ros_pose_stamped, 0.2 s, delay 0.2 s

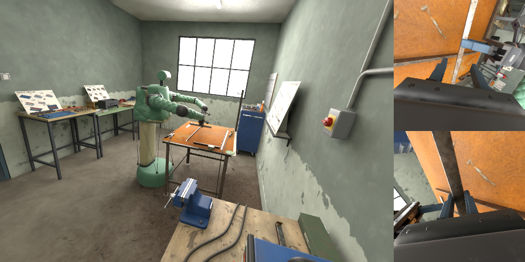R 621 111 123, 0 71 -71, 0 -71 -71, 25. L 580 167 169, 1 -71 -71, 1 -71 71, 55. Base. Camera 1075 -1924 736, -24 92 -32, 96 28 9
right_pose: {position: {x: 0.6211, y: 0.1112, z: 0.1234}, orientation: {x: -0.923, y: -0.002, z: 0.000, w: 0.384}}
right_gripper: {position: 0.0246}
left_pose: {position: {x: 0.5798, y: 0.1669, z: 0.1693}, orientation: {x: 0.923, y: 0.005, z: 0.003, w: 0.384}}
left_gripper: {position: 0.0546}
base: {forward: 0.0000, left: 0.0000, turn_left: 0.000}

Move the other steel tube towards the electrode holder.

right_pose: {position: {x: 0.6216, y: 0.1102, z: 0.1238}, orientation: {x: -0.923, y: -0.002, z: 0.002, w: 0.384}}
right_gripper: {position: 0.0004}
left_pose: {position: {x: 0.5817, y: 0.1312, z: 0.1335}, orientation: {x: 0.924, y: 0.002, z: -0.002, w: 0.382}}
